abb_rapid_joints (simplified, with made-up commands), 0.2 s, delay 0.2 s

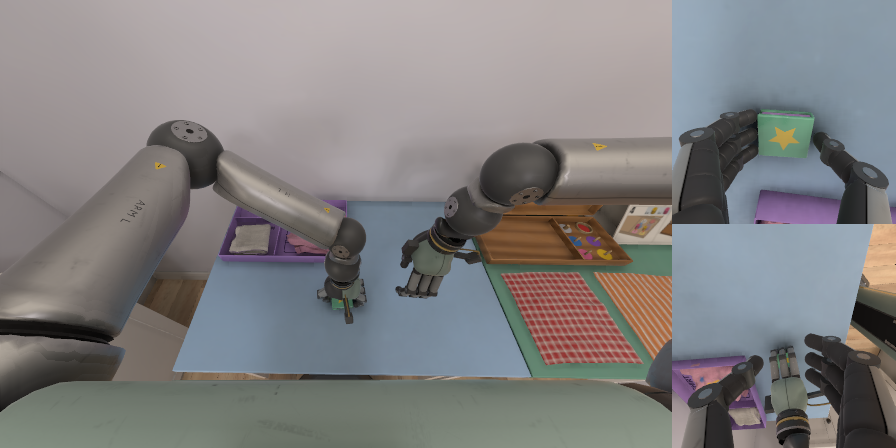R joints 111 53 -109 141 -69 7 -1, 358 -169 964, 0 18 -98, -100 2 0, 47, tips 0 -33 145, 23 32 147, 0 32 146, -23 32 147. L joints 93 2 -119 112 -62 -11 112, 367 -19 803, 6 -1 -100, -8 100 -2, 64, tips 0 43 145, 23 -39 146, 0 -39 146, -23 -37 146. Torso joints 731. Base. Head 0 52. Camera 130 -2 1451, 62 0 -79, 0 -100 0
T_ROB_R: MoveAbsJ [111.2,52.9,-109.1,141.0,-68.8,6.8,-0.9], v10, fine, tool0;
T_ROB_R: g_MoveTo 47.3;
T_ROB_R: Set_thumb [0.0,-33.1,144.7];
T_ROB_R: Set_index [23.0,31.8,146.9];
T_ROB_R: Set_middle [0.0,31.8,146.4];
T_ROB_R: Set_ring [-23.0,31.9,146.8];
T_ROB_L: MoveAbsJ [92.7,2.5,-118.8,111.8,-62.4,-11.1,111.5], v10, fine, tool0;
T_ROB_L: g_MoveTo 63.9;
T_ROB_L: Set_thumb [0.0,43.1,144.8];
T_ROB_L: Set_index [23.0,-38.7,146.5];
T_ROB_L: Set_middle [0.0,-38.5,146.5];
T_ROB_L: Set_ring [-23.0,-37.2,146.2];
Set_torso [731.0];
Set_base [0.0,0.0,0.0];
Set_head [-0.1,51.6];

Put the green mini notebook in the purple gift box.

T_ROB_R: g_MoveTo 47.4;
T_ROB_R: Set_thumb [0.0,-32.8,144.8];
T_ROB_R: Set_index [23.0,32.1,146.9];
T_ROB_R: Set_middle [0.0,32.2,146.1];
T_ROB_R: Set_ring [-23.0,32.2,146.8];
T_ROB_L: g_MoveTo 42.5;
T_ROB_L: Set_thumb [0.0,32.0,144.0];
T_ROB_L: Set_index [23.0,-31.9,146.7];
T_ROB_L: Set_middle [0.0,-32.2,146.7];
T_ROB_L: Set_ring [-23.0,-30.8,146.4];
